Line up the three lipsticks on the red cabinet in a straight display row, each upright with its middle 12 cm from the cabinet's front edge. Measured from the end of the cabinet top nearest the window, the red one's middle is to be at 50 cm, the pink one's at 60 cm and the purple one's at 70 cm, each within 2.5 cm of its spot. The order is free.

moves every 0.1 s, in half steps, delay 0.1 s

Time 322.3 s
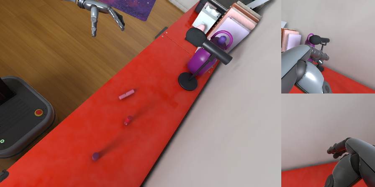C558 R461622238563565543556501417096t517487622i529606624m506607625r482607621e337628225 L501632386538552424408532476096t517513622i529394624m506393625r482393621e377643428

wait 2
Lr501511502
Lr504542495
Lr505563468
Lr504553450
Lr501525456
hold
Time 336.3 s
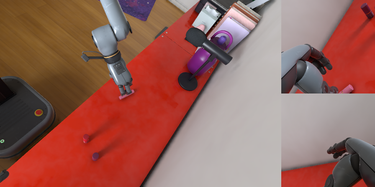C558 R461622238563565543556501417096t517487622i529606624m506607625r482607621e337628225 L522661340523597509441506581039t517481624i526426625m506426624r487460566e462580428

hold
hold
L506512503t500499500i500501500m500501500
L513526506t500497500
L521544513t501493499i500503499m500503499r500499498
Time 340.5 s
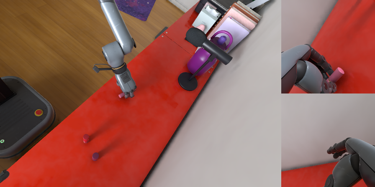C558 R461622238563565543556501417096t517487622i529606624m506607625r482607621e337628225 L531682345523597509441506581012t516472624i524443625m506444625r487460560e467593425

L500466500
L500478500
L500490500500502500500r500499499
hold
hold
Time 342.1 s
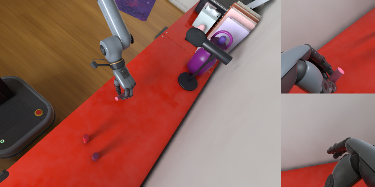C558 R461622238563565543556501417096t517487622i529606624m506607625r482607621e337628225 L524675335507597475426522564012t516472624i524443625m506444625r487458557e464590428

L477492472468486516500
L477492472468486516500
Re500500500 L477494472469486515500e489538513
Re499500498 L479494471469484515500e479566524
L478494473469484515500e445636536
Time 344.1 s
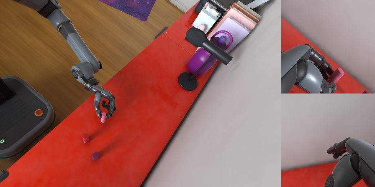C558 R461622238563565543556501417096t517487622i529606624m506607625r482607621e337628225 L507678310508524403400506493012t515472624i524443625m506444626r486457557e431650425

L500510500
hold
hold
Lt501491498i500504499m500505498
Lt500497499i500501499m500502499
Lt500501500i500499500m500499500
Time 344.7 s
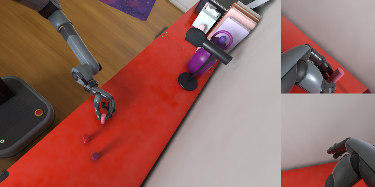C558 R461622238563565543556501417096t517487622i529606624m506607625r482607621e337628225 L507679310508524403400506493012t515472624i524443625m506443626r486457557e432650425

Lt500501500m500499500
Lt500501500i500498500m500498500
Lt500502500i500497500m500498500
Lt500505500i501493500m500493499r500501501
Lt501509500i501488500m500486499r500501505
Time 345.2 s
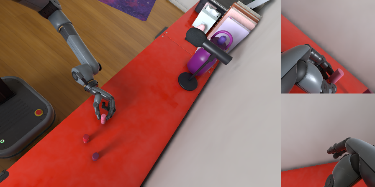C558 R461622238563565543556501417096t517487622i529606624m506607625r482607621e337628225 L507679310508524403400506493018t515475624i525440625m506441626r486457557e432650425

Lt501510500i501486500m500484499r500503506
Lt501506500r500502507
Lt501501500m500495500r500501505
Lr500500504
hold
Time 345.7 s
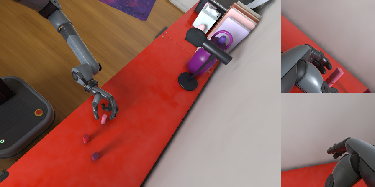C558 R461622238563565543556501417096t517487622i529606624m506607625r482607621e337628225 L507679310508524403400506493042t516483624i526425625m506424625r487460565e432650425

hold
L499500503
L498498517
L497492532501500502500
L496482541508500502500
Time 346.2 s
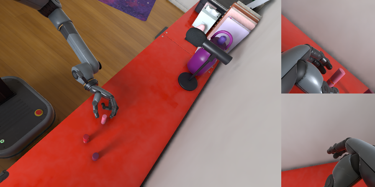C558 R461622238563565543556501417096t517487622i529606624m506607625r482607621e337628225 L507679314508525403400505493042t517483624i526425625m506424625r487460567e432647428

L492472539517500502500
L490458510525498504500
L489446476532498504500e424576440
L488440451534500503500e458578411
L490438434535498505500e507562404
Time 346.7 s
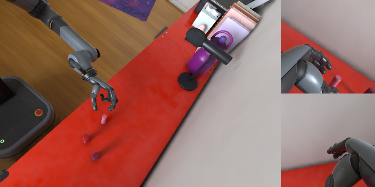C558 R461622238563565543556501417096t517487622i529606624m506607625r482607621e337628225 L504668313507547412400503494042t517483624i526425625m506424625r487460567e418658420

L489440424535496505500e547544402
L489446421535498505500e573524403
L490462423535498505500e587506411
L490480430532500504500e618472449
L495498450525500504500e613454484
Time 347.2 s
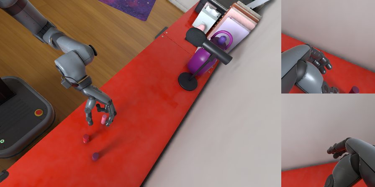C558 R461622238563565543556501417096t517487622i529606624m506607625r482607621e337628225 L502657293505572431400501493042t517483624i526425625m506424625r487460567e439662398

L500510472518498503500e578458495
L500510488e537476497
L500504496
hold
hold
L501510490500506500500
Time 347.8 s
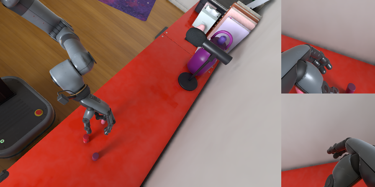C558 R461622238563565543556501417096t517487622i529606624m506607625r482607621e337628225 L502658289505578437400500492042t517483624i526425625m506424625r487460567e450656397

L502520480500510500500
L504532468500516500500
L506540458500522500500
L504548454500524500500
L501550453499520498500e503504477
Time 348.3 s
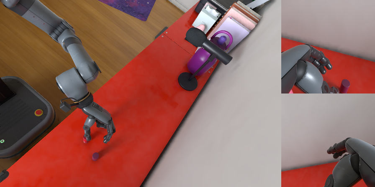C558 R461622238563565543556501417096t517487622i529606624m506607625r482607621e337628225 L503666281496578437400500506042t517483624i526425625m506424625r487460567e453655394

L498546460e495510475
L496536468500504500500e494510478
L496528477
L496520484
L498510492
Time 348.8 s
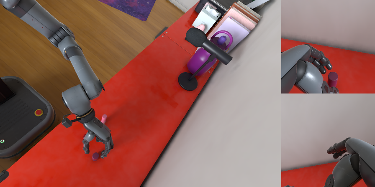C558 R461622238563565543556501417096t517487622i529606624m506607625r482607621e337628225 L502677272491578438401500513042t517483624i526425625m506424625r487460567e452657389

hold
L500500500
hold
Lt500496500i500503500m500503500
Lt500494500i500505500m500505500
Lt500494500m500506500
Lt500494500i500505500m500506500
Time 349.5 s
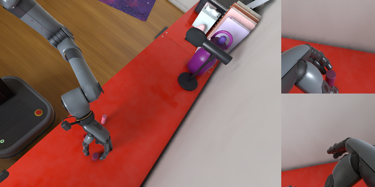C558 R461622238563565543556501417096t517487622i529606624m506607625r482607621e337628225 L502678272492578438401500513034t517479624i526428625m506428625r487460567e452657388

Lt500495500i500505500m500506500
Lt500495500i500505500m500506500
Lt500495500i500505500m500506500
Lt500495500i500505500m500506500
Lt500495500i500505500m500506500
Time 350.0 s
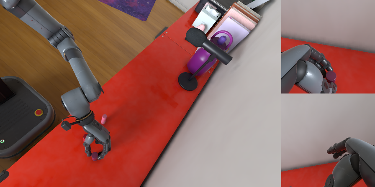C558 R461622238563565543556501417096t517487622i529606624m506607625r482607621e337628225 L502678272492578438401500513020t517472624i525435625m506436625r487460567e452657388

Lt500497499i500501500m500502499
Lt501492498i500502499m500502498r500500499
Lt501488496i500504498m500504497r500500497
hold
L500490500t501489497i499506498m500506498r500500497
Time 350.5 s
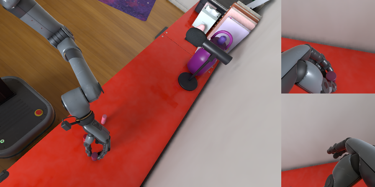C558 R461622238563565543556501417096t517487622i529606624m506607625r482607621e337628225 L502678272492578438401500513017t517470624i525435625m506438625r487460565e452657388

L500482500r500500497
L500474500r500500497
L500472500r500500497
L500474500
L501482502r500499497
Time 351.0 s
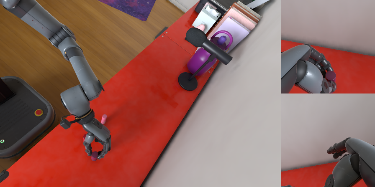C558 R461622238563565543556501417096t517487622i529606624m506607625r482607621e337628225 L502672272492578438401500513016t517470623i525436624m506438625r487460560e454656388

L500488500
hold
Lr500499498
hold
L499498503
L500480504500498500500
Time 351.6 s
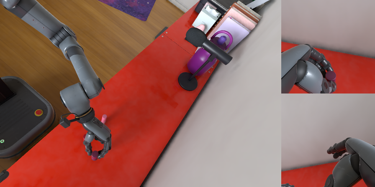C558 R461622238563565543556501417096t517487622i529606624m506607625r482607621e337628225 L502670272492578438401500513016t517470623i525436624m506438625r487458556e454655388

L503460510500496500500e503496498
L510442529501494502500e507492508
L516434553501492502500e512486525
L525442576503490501500e509484543
L531456591503490501500e500484557
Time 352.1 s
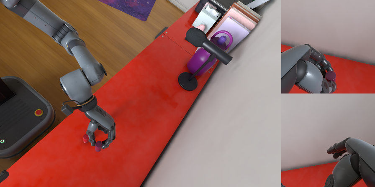C558 R461622238563565543556501417096t517487622i529606624m506607625r482607621e337628225 L506656283495578438400499506016t517470623i525436624m506438625r487458556e456652393

L535474597503492501500e490486568
L536490599503492501500e481488571
L537506601501492502500e472488571
L536518599501492502500e464490569
L534534596503490501500e457494562
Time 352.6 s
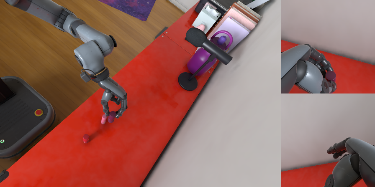C558 R461622238563565543556501417096t517487622i529606624m506607625r482607621e337628225 L515654310499579439400498499016t517470623i525436624m506438625r487458556e450649412

L532548588503490501500e453496555
L527562575503492501500e452500541
L522570559503492501500
L515564538500492500500
L505554518500494500500
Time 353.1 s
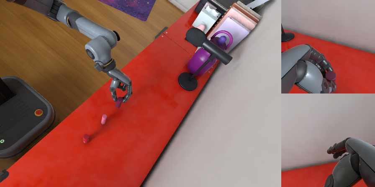C558 R461622238563565543556501417096t517487622i529606624m506607625r482607621e337628225 L522670328504580440400498491016t517470623i525436624m506438625r487458556e438649422

L501542506
L500530500500498500500
L500520500
L500514500
L500506500
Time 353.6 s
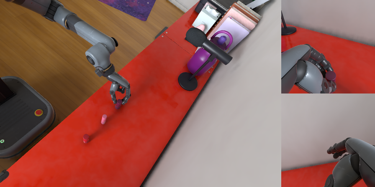C558 R461622238563565543556501417096t517487622i529606624m506607625r482607621e337628225 L522678329505580440401498489016t517470623i525436624m506438625r487458556e436650422

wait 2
Lt500495499i500503500m500503499
Lt500501500i500501500m500501500
Li500499500m500499500
Lt500501500i500498500m500498500
Lt500501500i500497500m500497500
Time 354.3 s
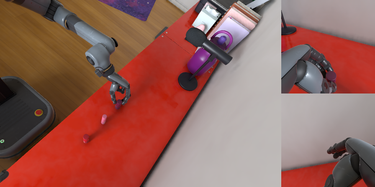C558 R461622238563565543556501417096t517487622i529606624m506607625r482607621e337628225 L522678329505580440401498489019t517472624i525435625m506437625r487458556e436651422

L500502500t500503500i500497500m500497500
Lt500508500i501492500m500490500r500501504
Lt500513500i501487500m500486500r500502506
Lt500513500i501488500m500486500r500502506
Lr500501506
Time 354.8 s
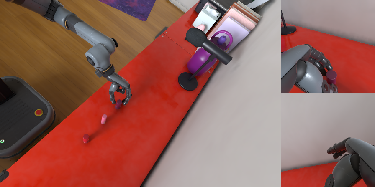C558 R461622238563565543556501417096t517487622i529606624m506607625r482607621e337628225 L522678329505580440401498489040t517481624i526423625m506425625r487460561e436651422

hold
Lr500499503
hold
hold
L499492505r500500501e497502499
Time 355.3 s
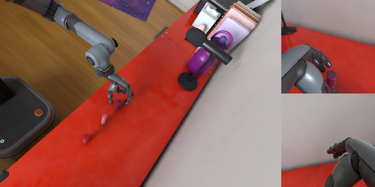C558 R461622238563565543556501417096t517487622i529606624m506607625r482607621e337628225 L522678329505580440401498489052t517488624i527419625m506419625r487460566e436651422

L498482513
L498468524
L498454536
L495440544e495476531
L496432553e491474533
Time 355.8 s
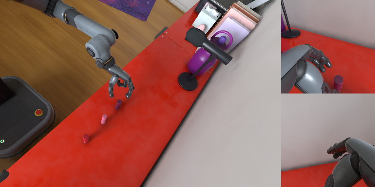C558 R461622238563565543556501417096t517487622i529606624m506607625r482607621e337628225 L521668337505580440401498489052t517488624i527419625m506419625r487460567e434647427

L497432555e491470533
L495434551e489472529
L497444543e492478523
L498460533e495484515
L499476519
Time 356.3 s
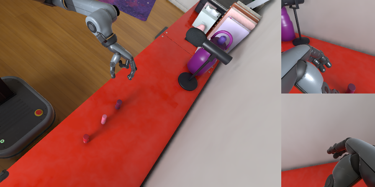C558 R461622238563565543556501417096t517487622i529606624m506607625r482607621e337628225 L520652349505580440401498489052t517488624i527419625m506419625r487460567e432640434

L500490507
hold
hold
hold
hold
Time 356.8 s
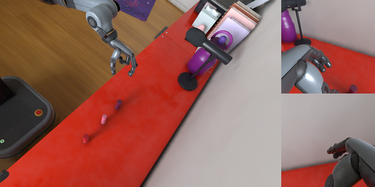C558 R461622238563565543556501417096t517487622i529606624m506607625r482607621e337628225 L520651350505580440401497489052t517488624i527419625m506419625r487460567e431640435

hold
hold
hold
hold
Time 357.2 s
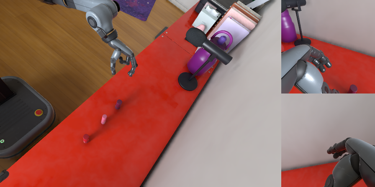C558 R461622238563565543556501417096t517487622i529606624m506607625r482607621e337628225 L520651350505580440401497489052t517488624i527419625m506419625r487460567e431640435

hold
hold
hold
hold
hold
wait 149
done
